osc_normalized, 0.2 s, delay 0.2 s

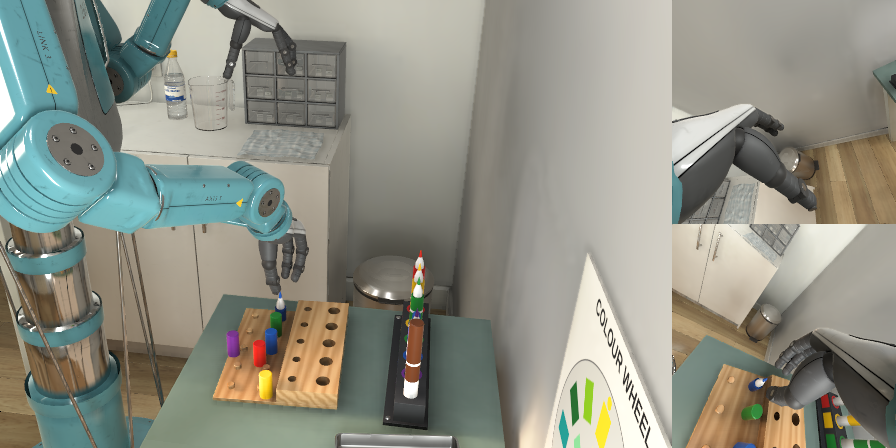R 358 -242 85, 0 0 -100, 71 70 0, 29, tips 15 25 124, 24 68 125, 7 69 125. L 403 71 340, 0 0 -100, -100 0 0, 96, tips 15 12 123, 21 -106 124, 4 -106 125. Base. Camera 135 -1096 630, 30 84 -45, 94 -33 2

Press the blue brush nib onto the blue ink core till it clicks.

[0.000, 0.000, 0.000, 0.000, 0.000, 0.000, 0.40, 0.000, 0.000, 0.000, 0.000, 0.000, 0.000, 0.000, 0.000, 0.000, 0.000, 0.000, 0.000, 0.000, 0.000, 0.000, -1.00, 0.000, 0.000, 0.000, 0.000, 0.000, 0.000, 0.000, 0.000, 0.000, 0.000, 0.000, 0.000]
